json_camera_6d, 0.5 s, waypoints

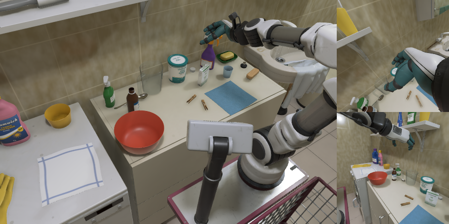R 143 -295 1037, -79 23 56, 28 -69 67, 69, tips 15 5 125, 21 89 125, 4 89 125, -12 90 122. Camera 934, 2 -71 -71
{"arm": {"position": [0.143, -0.295, 1.037], "rotation": [-0.542, -0.686, -0.486, 0.277, -0.691, 0.668], "gripper": 0.069, "thumb": [0.015, 0.005, 0.125], "index": [0.021, 0.089, 0.125], "middle": [0.004, 0.089, 0.125], "ring": [-0.012, 0.090, 0.122]}}

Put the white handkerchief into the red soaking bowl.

{"arm": {"position": [-0.036, -0.245, 1.049], "rotation": [-0.574, -0.617, -0.538, 0.171, -0.733, 0.658], "gripper": 0.069, "thumb": [0.015, 0.005, 0.125], "index": [0.021, 0.089, 0.125], "middle": [0.004, 0.089, 0.125], "ring": [-0.013, 0.090, 0.122]}}
